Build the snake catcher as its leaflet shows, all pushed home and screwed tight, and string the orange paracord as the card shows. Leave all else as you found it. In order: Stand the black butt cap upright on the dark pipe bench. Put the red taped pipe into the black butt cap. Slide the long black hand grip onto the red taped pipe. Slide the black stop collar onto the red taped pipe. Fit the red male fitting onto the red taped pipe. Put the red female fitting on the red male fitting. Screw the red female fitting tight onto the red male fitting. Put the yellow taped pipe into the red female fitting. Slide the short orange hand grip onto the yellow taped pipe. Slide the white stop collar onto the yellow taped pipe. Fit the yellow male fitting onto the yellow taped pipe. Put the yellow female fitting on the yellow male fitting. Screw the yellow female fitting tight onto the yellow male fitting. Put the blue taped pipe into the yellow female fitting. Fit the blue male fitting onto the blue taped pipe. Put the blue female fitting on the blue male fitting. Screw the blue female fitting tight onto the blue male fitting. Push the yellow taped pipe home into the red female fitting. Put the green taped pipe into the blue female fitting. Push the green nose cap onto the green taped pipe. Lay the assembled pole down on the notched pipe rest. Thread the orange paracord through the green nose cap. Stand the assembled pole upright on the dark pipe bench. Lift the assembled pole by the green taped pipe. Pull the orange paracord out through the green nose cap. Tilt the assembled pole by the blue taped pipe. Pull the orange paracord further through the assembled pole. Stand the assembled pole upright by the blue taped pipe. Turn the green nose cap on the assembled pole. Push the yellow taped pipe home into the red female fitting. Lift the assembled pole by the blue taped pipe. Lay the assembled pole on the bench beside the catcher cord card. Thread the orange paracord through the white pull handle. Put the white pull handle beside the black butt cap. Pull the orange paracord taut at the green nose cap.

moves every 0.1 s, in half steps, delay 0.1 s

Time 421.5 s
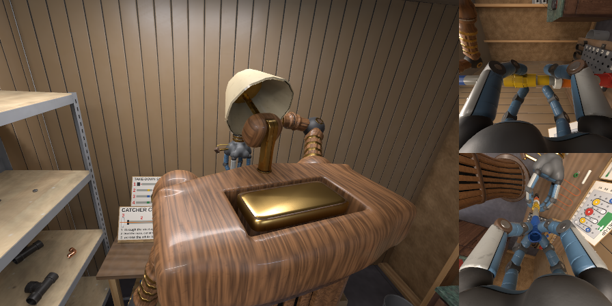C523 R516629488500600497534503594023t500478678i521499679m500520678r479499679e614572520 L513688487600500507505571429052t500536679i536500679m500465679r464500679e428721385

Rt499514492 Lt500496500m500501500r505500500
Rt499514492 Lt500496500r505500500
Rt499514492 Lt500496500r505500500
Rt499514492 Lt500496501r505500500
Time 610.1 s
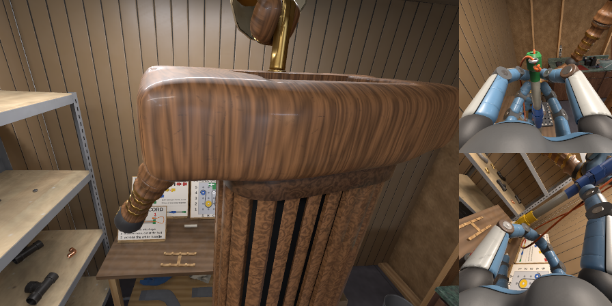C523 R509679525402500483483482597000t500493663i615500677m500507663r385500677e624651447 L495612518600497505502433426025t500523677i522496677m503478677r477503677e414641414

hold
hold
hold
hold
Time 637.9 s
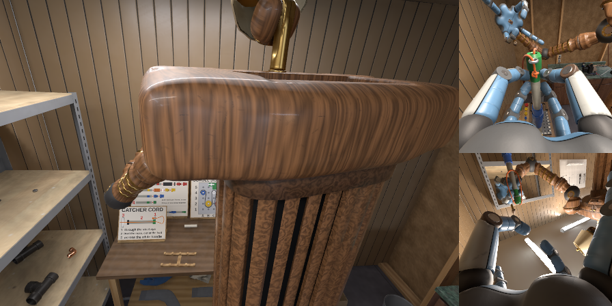C523 R549541534420513441526419447036t500473662i646500657m500528663r354500658e647594502 L495571519600497505501432426025t500523677i522496677m503478677r477503676e400625427

R527484507506476528500
R521488504504480520500
R512490501504486514500
R504492498
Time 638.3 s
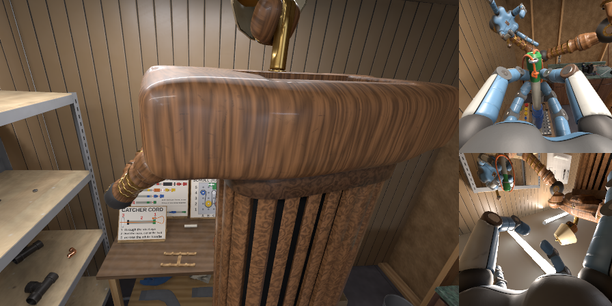C523 R555538536429501430548428450036t500473662i646500657m500528663r354500658e640597506 L495571519600497505501432426025t500523677i522496677m503478677r477503676e400625427

R499496494
R499498492500498500500
hold
hold
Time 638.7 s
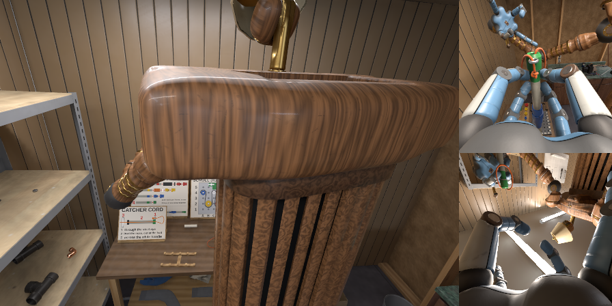C523 R556537536431500428551430451036t500473662i646500657m500528663r354500658e638597507 L495571518600497505501432426025t500523677i522496677m503478677r477503676e400625427

hold
hold
hold
hold
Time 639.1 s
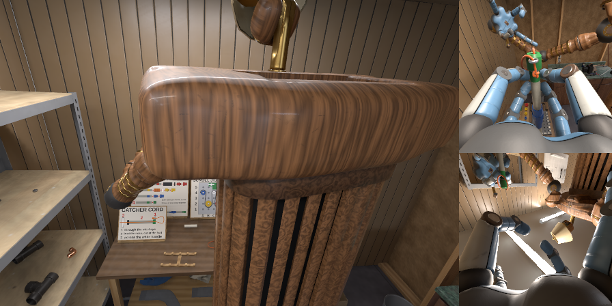C523 R556538536431500428551430451036t500473662i646500657m500528663r354500658e638597507 L495571519600497505501432426025t500523677i522496677m503478677r477503676e400625427

hold
hold
hold
hold
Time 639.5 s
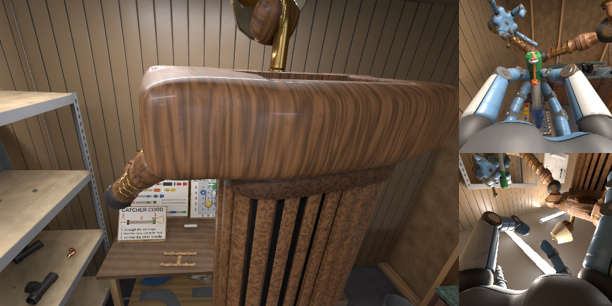C523 R556537536431500428551430451036t500473662i646500657m500528663r354500658e638597507 L495571518600497505501432426025t500523677i522496677m503478677r477503676e400625427

hold
hold
hold
hold
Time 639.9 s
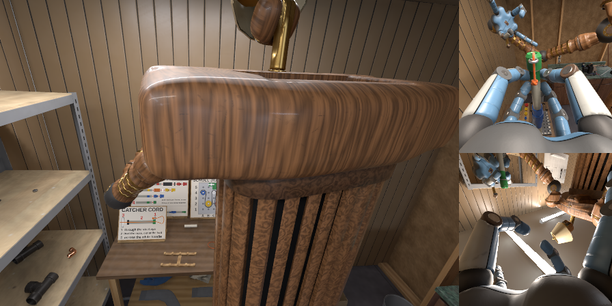C523 R556538536431500428551430451036t500473662i646500657m500528663r354500658e638597507 L495571518600497505501432426025t500523677i522496677m503478677r477503676e400625427

hold
hold
hold
hold
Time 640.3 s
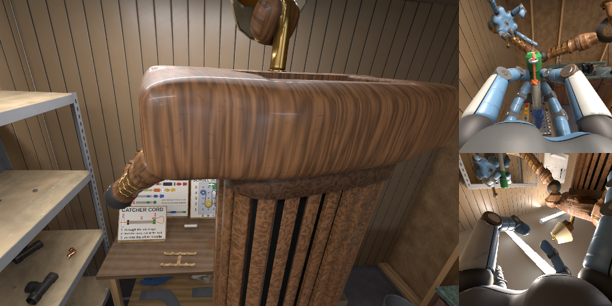C523 R556537536431500428551430451036t500473662i646500657m500528663r354500658e638597507 L495571518600497505501432426025t500523677i522496677m503478677r477503676e400625427

hold
hold
hold
hold
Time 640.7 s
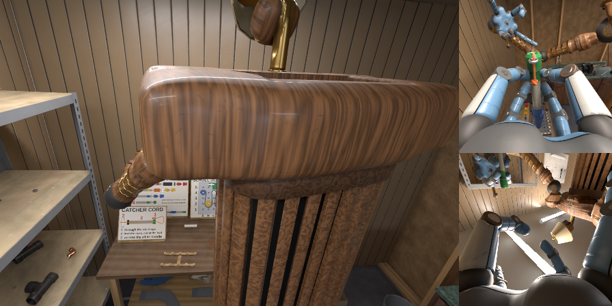C523 R556538536431500428551430451036t500473662i646500657m500528663r354500658e638597507 L495571518600497505501432426025t500523677i522496677m503478677r477503676e400625427

hold
hold
hold
hold
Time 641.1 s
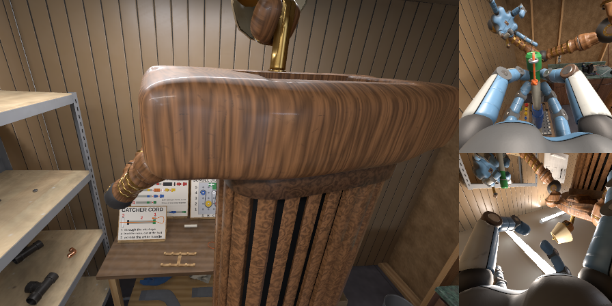C523 R556538536431500428551430451036t500473662i646500657m500528663r354500658e638597507 L495571518600497505501432426025t500523677i522496677m503478677r477503676e400625427

hold
hold
hold
hold
